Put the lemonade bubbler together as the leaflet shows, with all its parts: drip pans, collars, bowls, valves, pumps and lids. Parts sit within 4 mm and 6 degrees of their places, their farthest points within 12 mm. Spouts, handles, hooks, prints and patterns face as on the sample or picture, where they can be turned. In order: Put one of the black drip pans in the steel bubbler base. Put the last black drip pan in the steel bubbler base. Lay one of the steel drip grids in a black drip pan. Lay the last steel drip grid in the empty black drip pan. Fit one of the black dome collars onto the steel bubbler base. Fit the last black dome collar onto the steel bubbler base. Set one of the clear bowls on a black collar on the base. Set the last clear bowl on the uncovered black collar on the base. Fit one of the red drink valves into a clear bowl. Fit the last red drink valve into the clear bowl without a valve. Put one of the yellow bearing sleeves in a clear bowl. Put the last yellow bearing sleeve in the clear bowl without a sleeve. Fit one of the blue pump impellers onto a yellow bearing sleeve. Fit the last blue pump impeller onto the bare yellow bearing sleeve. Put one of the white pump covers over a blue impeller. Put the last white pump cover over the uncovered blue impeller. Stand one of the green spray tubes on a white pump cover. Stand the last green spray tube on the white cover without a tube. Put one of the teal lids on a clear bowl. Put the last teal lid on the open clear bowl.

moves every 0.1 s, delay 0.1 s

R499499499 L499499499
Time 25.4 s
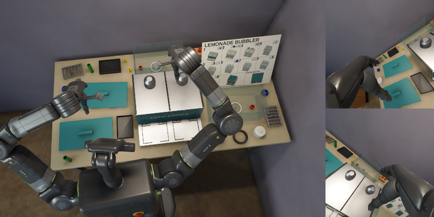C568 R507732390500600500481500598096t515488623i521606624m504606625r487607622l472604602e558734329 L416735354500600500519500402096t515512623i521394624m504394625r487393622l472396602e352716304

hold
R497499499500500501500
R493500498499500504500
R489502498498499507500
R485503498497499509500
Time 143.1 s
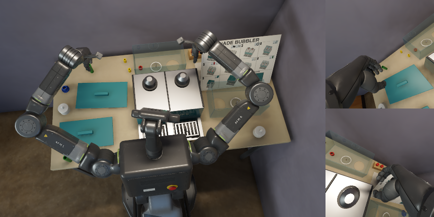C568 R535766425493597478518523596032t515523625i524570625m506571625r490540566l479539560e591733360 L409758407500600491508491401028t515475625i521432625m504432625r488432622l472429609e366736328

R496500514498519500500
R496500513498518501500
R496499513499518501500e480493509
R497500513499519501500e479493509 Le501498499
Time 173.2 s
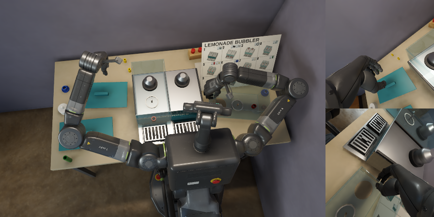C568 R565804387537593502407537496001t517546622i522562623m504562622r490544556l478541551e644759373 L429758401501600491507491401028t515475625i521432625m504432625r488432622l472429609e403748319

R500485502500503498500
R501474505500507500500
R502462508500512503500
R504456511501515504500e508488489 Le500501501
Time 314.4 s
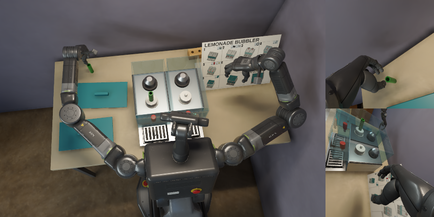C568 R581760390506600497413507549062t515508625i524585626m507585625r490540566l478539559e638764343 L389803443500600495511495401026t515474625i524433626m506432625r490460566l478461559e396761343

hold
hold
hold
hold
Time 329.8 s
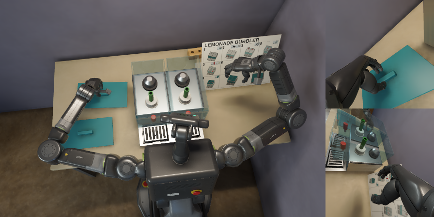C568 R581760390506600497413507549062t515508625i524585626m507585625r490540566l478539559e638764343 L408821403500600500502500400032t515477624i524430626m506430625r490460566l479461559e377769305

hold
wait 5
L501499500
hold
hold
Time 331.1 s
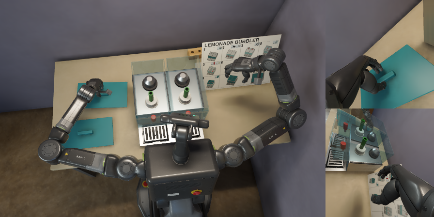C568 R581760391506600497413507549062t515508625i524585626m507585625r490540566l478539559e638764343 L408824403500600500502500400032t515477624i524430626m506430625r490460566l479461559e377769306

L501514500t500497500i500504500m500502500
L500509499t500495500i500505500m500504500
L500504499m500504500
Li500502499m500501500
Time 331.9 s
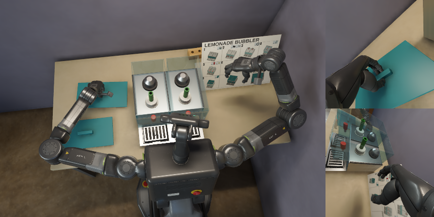C568 R581760391506600497413507549062t515508625i524585626m507585625r490540566l478539559e638764343 L408828403500600500502500400018t515470625i524437625m506437625r490460566l479461560e377770307

Lm500504500
Lm500505500
Lt500495499i500501500m500501499
Lt501486497i499505499m500503498r500500498l500500498
Lt502480494i499509498m500506497r500500497l501500497
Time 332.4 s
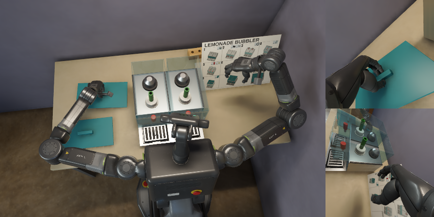C568 R581760391506600497413507549062t515508625i524585626m507585625r490540566l478539559e638764343 L408828403500600500502500400017t515471624i524437625m506440625r490460566l478461560e377770307

L500498499t502481494i499508498m500509496r500500497
L500495499i499509497m499511495r500500497l501499497
L500490499r500500497
L501485500t501482494r500500497l500500498
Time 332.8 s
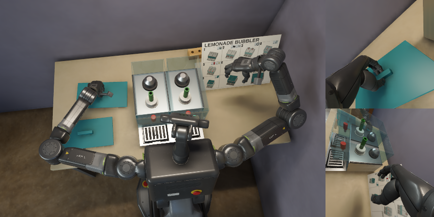C568 R581760391506600497413507549062t515508625i524585626m507585625r490540566l478539559e638764343 L408827403500600500502500400013t515468624i523439625m506440625r490460562l479460555e377770306

L501484500m500510496r500500497l500500498
L501486500500500500500
L500490499r500499497l500499498
hold
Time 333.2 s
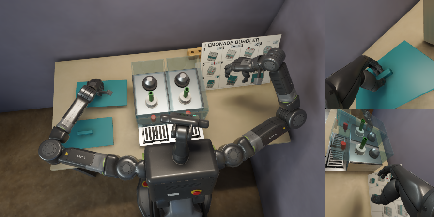C568 R581760390506600497413507549062t515508625i524585626m507585625r490540566l478539559e638764343 L408822403500600500502500400013t515468624i523439625m506440625r490460559l479460553e377769306

hold
Lr499499499l500499498
hold
hold
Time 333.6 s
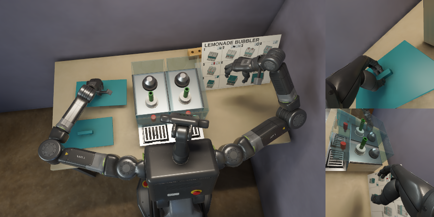C568 R581760391506600497413507549062t515508625i524585626m507585625r490540566l478539559e638764343 L408822403500600500502500400013t515468624i523439625m506440625r490458557l478458551e377769306

L502490499r500499499
L503479499500501500500
L505464499
L506452499500502500500e502487505
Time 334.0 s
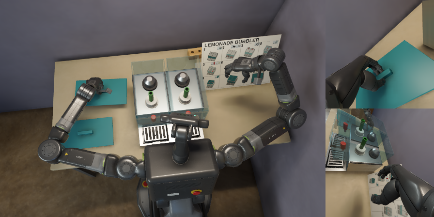C568 R581760391506600497413507549062t515508625i524585626m507585625r490540566l478539559e638764343 L410812403500600500501500400013t515468624i523440625m506440625r490458556l478458551e377768306

L507444498500503500500e502483505
L507443498500503500500
L507444498500502500500
L508442499500502500500
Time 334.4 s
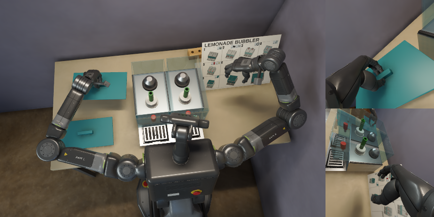C568 R581760391506600497413507549062t515508625i524585626m507585625r490540566l478539559e638764343 L412789403500600500497500400013t515468624i523440625m506440625r490458556l478458551e378762309

L507442498500503500500
L507441498500503500500e508478513
L507442498500503500500e510475514
L508442498500503501500e512473515
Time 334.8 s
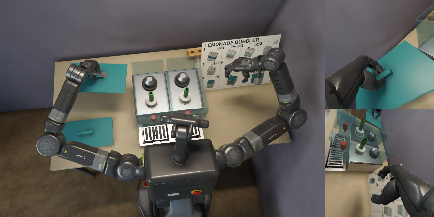C568 R581760391506600497413507549062t515508625i524585626m507585625r490540566l478539559e638764343 L415768402500600500493500400013t515468624i523440625m506440625r490458556l478458551e381753314

L510445498499503501500e514474516
L515448497500505500500e515474516
L529467495500511500500e512483513
L543485493500516501500e509490512
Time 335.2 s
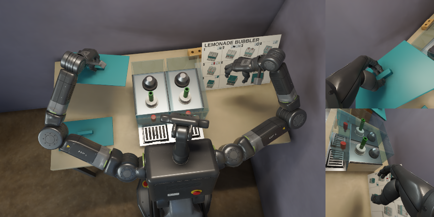C568 R581760391506600497413507549062t515508625i524585626m507585625r490540566l478539559e638764343 L422749401500600500484500401013t515468624i523440625m506440625r490458556l478458551e387743320

L549496492500518501500e508494512
L551497491500519500500e509493513
L551498491500519500500e510494515
L551497491500519500500e512493517
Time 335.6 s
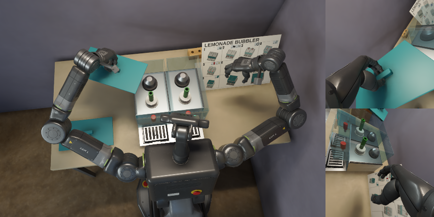C568 R581760391506600497413507549062t515508625i524585626m507585625r490540566l478539559e638764343 L443748398498600500458499409013t515468624i523440625m506440625r490458556l478458551e391740325

L551498492500519500500e514492518
L550497492500519500500
L550497491500519500500
L550497491500519500500
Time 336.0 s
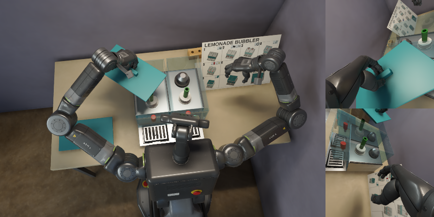C568 R581760391506600497413507549062t515508625i524585626m507585625r490540566l478539559e638764343 L467748394497600500432499427013t515468624i523440625m506440625r490458556l478458551e397737333

L549498492500519500500
L549497492500519500500e524492522
L550497491500519500500e527491522
L550496491501519500500e529492522
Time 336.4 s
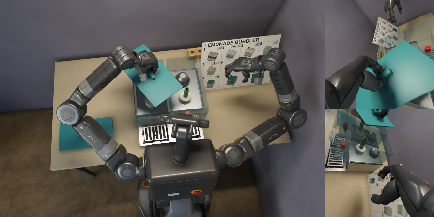C568 R581760391506600497413507549062t515508625i524585626m507585625r490540566l478539559e638764343 L486747391497600501416498445013t515468624i523440625m506440625r490458556l478458551e407734342

L550497491500519500500e532494523
L550497491500519500500
L549498491500519500500
L548498492500518500500
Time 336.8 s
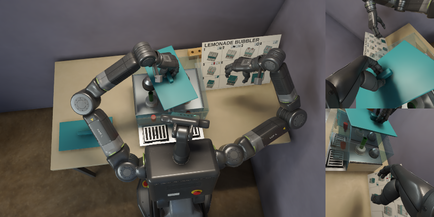C568 R581760391506600497413507549062t515508625i524585626m507585625r490540566l478539559e638764343 L510747387496600502403497474013t515468624i523440625m506440625r490458556l478458551e422732352

L544497492500517500500
L537498492500514500500e534498513
L523501494501509500500e520498506
L510503497501504500500
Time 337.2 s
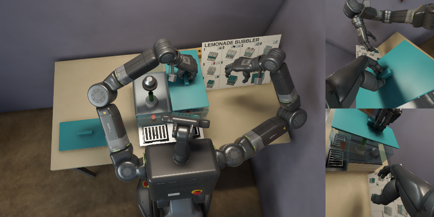C568 R581761391506600497413507549062t515508625i524585626m507585625r490540566l478539559e638764343 L523747384496600503400496491013t515468624i523440625m506440625r490458556l478458551e436731357

L502502498
hold
hold
L499498499
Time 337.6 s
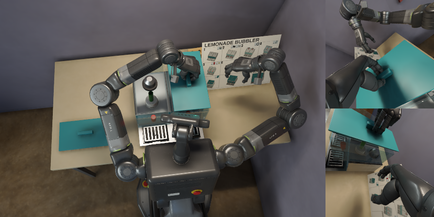C568 R581760391506600497413507549062t515508625i524585626m507585625r490540566l478539559e638764343 L524748384496600503400497492013t515468624i523440625m506440625r490458556l478458551e436732357

hold
hold
hold
hold
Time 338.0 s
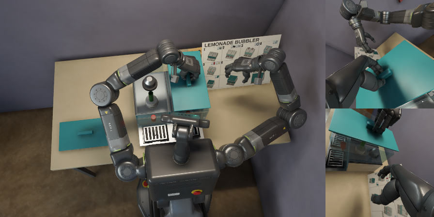C568 R581760391506600497413507549062t515508625i524585626m507585625r490540566l478539559e638764343 L524748384496600503400497492013t515468624i523440625m506440625r490458556l478458551e436732357

L498498498
hold
L498498498
hold
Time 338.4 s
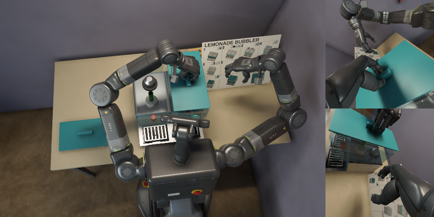C568 R581760391506600497413507549062t515508625i524585626m507585625r490540566l478539559e638764343 L523748384496600503400497492013t515468624i523440625m506440625r490458556l478458551e436732357

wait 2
L499500499
L499501499
L498502499500501500500
L498502498
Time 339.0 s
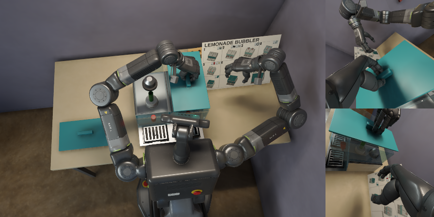C568 R581760391506600497413507549062t515508625i524585626m507585625r490540566l478539559e638764343 L523749384496600503400497492013t515468624i523440625m506440625r490458556l478458551e435732358

L499503498
L499504499
L499505499
L500504498
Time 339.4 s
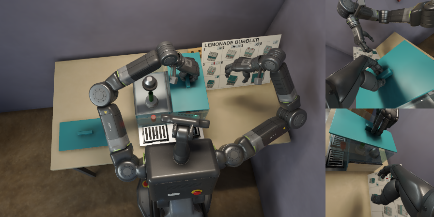C568 R581760391506600497413507549062t515508625i524585626m507585625r490540566l478539559e638764343 L523752384496600503400496493013t515468624i523440625m506440625r490458556l478458551e435734358

L502501497
L503500496
L501501496500500499500
L498503498499500497500
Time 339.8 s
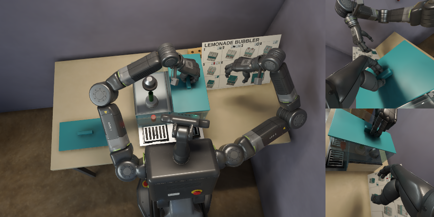C568 R581760391506600497413507549062t515508625i524585626m507585625r490540566l478539559e638764343 L524753383497600503400497493013t515468624i523440625m506440625r490458556l478458551e434734358

L497504499
L497504500499500498500
L498502499
L499500499500500499500
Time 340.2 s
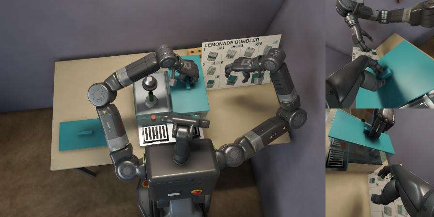C568 R581760391506600497413507549062t515508625i524585626m507585625r490540566l478539559e638764343 L524755384500600501400500493013t515468624i523440625m506440625r490458556l478458551e432737359

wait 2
Lt500486496i499506498m500507497r500499500
L499498499t500495499i500502500m500503499r500499500
Lt500501500i500499500m500499500r500501500
Lt500501500i500499500m500499500r500501500
Lt500501500i500498500m500498500
Lt500502500i500498500m500498500
Lt500505500i500495500m500494500r500500501l500501501
